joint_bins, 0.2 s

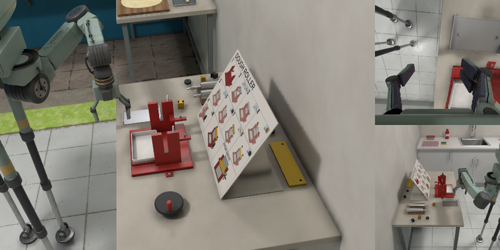R joints -70 102 70 144 -113 -91 4, 495 -25 69, 0 0 -100, 99 17 0, 99. Torso joints 606. Base. Camera 758 -1144 889, 0 79 -62, 100 -5 -5

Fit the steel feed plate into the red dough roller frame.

127 128 127 128 128 128 128 211 128 159 155 135
